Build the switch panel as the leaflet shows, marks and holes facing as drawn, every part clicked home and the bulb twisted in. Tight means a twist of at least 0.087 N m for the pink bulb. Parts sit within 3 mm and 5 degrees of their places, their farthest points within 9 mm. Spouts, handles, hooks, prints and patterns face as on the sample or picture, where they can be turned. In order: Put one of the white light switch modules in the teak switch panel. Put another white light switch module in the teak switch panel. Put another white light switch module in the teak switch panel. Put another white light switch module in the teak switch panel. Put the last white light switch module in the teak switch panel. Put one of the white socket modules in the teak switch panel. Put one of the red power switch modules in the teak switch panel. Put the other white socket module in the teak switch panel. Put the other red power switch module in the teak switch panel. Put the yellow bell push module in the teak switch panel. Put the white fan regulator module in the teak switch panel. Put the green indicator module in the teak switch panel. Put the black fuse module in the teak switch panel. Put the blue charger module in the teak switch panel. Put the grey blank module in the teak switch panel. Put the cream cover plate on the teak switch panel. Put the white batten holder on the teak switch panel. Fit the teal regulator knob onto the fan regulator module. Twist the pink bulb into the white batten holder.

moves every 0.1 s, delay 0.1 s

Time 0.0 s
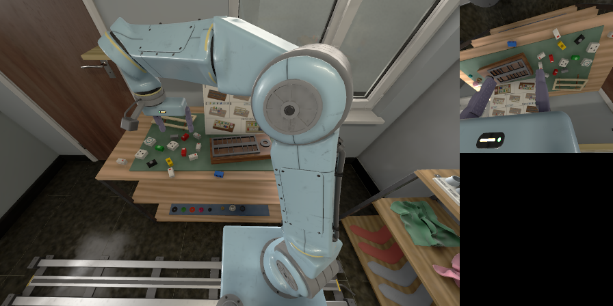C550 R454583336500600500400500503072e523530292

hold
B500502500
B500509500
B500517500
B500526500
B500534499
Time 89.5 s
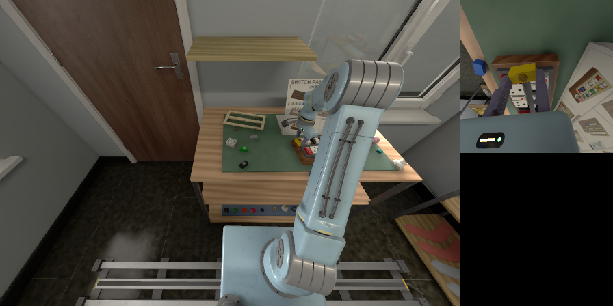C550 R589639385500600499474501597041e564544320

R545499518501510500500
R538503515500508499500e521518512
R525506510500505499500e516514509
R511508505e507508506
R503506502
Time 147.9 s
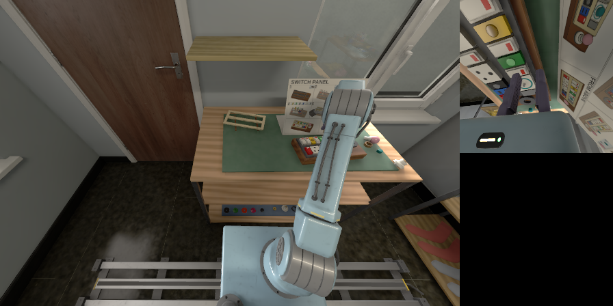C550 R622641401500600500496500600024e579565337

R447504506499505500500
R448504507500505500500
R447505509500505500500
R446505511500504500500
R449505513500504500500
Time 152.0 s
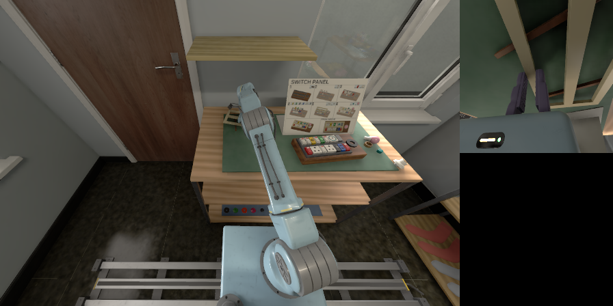C550 R524656432500600500526500597015e525587351

R505476463501496500500
R506482458500495500500
R509485454499494500500
R511485451499494500500
R518488452500495500500
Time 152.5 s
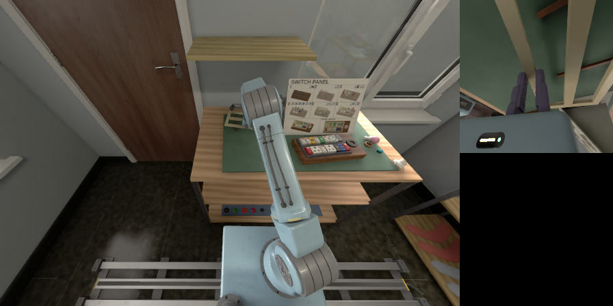C550 R527646413500600501518499598015e523563338

R526489455500495500500
R534489460499494500500
R540491465499494500500
R546493471500495500500
R549493476500496500500
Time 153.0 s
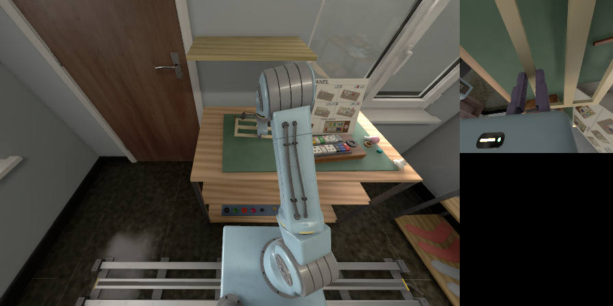C550 R542640390499600500507500600015e531545322

R550494480500496499500
R552495483500496499500
R553496486500497500500
R553496489500497500500
R552497490500497500500
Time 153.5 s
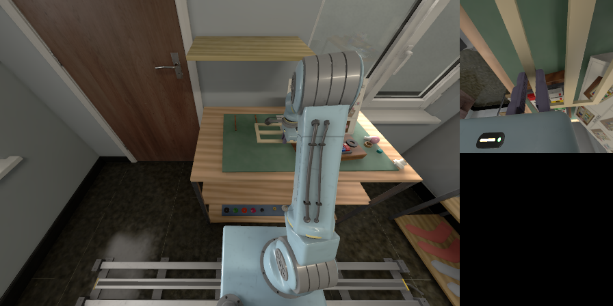C550 R570638379499600500499500600015e545539317

R553497491500497500500
R553497491500497500500
R553497491501497500500
R554499490501497500500
R554500491500497499500
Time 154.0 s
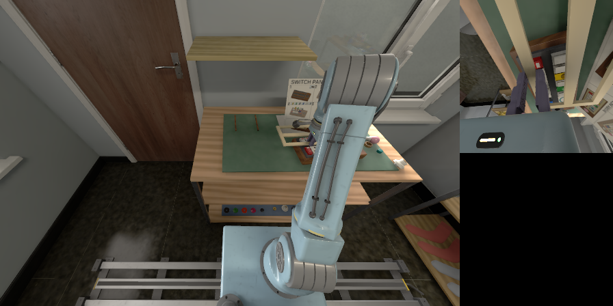C550 R598636373499600500493500600015e560540317

R549503492500497499500
R543507492500498500500
R530509494
R515510498
R504507500
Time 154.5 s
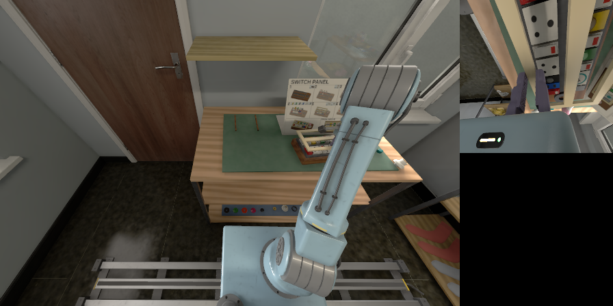C550 R623639369499600499489501599015e574545320

R502503500
R501500500501499500500
hold
hold
R499499500
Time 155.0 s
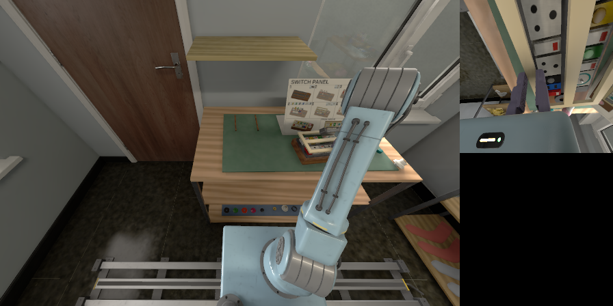C550 R624641368499600500488500599015e575546320

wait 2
R500504500
R499507500
R499510500499500500500
R499510499
R500510500
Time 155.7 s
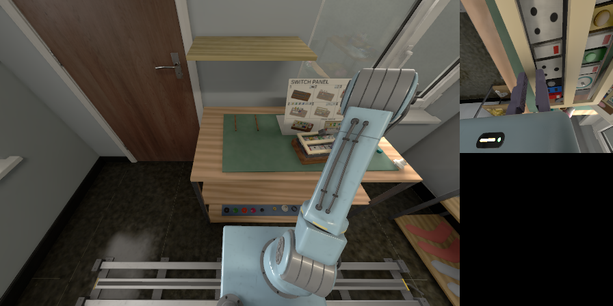C550 R624643369499600499488501599015e575547321

R500508500
hold
hold
hold
hold
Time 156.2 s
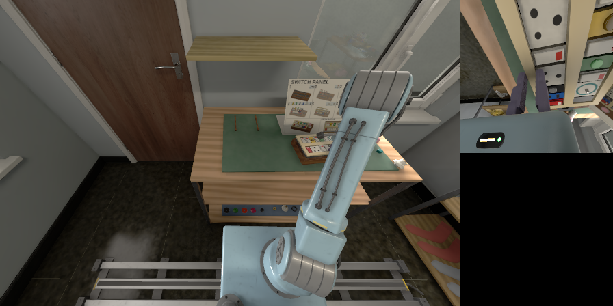C550 R624647368499600499488501599015e576549323

R500500500500500500510
R500500500500500500505
hold
hold
hold
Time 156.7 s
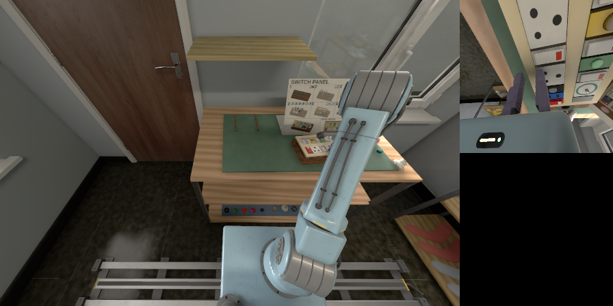C550 R624647368499600499488501599020e576549323

hold
R500498500
R500494501
R500491505500500499531
R499492510
R497495517501500500500
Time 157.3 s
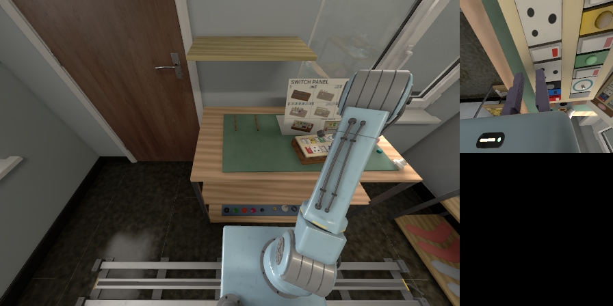C550 R624644370500600499488501599024e575548322

R497498523
R497500523
R498501517
R499500508
R500500503
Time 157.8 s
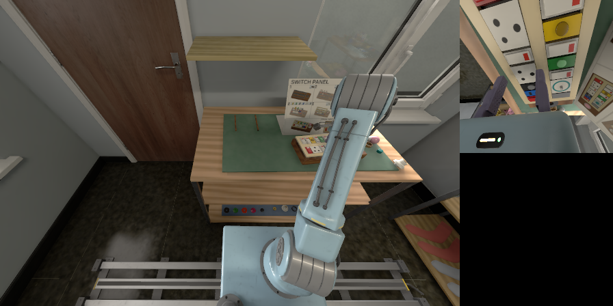C550 R623643380500600500488500599051e575552327

R500500501
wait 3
R501504500
R501508501
R501512501
R500513500
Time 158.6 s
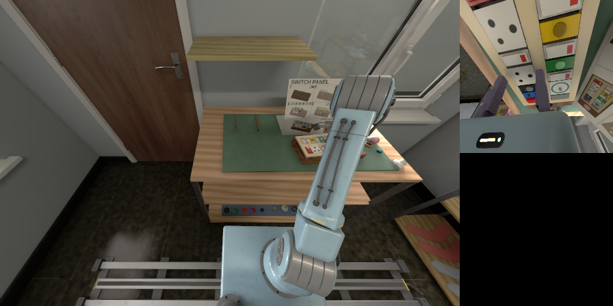C550 R623645380500600500488500599051e575553328

R500514500501501500500
R500515500
R500519500500500500500
R499522500
R499522500
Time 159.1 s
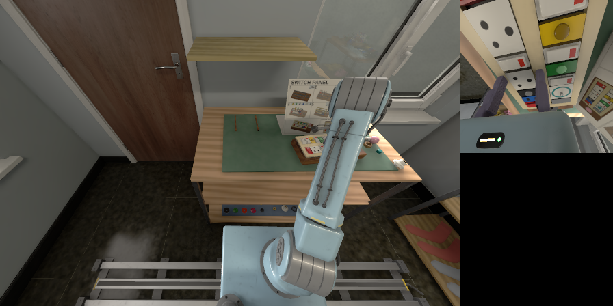C550 R623648381501600500488500599051e576555330

R500522500
hold
hold
R500510500
R500499500
